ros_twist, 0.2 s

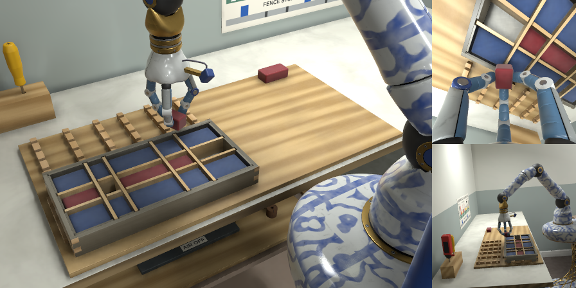R 522 199 906, 0 0 -100, 1 100 0, 25, tips 0 -24 146, 20 12 146, -13 8 144. Base. Camera -208 515 1427, 69 -40 -60, -50 -87 0

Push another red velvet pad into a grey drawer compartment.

twist: {linear: {x: -0.105, y: 0.240, z: 0.003}, angular: {x: -0.01, y: 0.01, z: -0.79}}
gripper: {position: 0.010}
thumb: {thumb_x: 0.000, thumb_y: 0.000, thumb_z: 0.000}
index: {index_x: 0.000, index_y: 0.000, index_z: 0.000}
middle: {middle_x: 0.000, middle_y: 0.000, middle_z: 0.000}
cmd_vel: {linear: {x: 0.000, y: 0.000}, angular: {z: 0.00}}
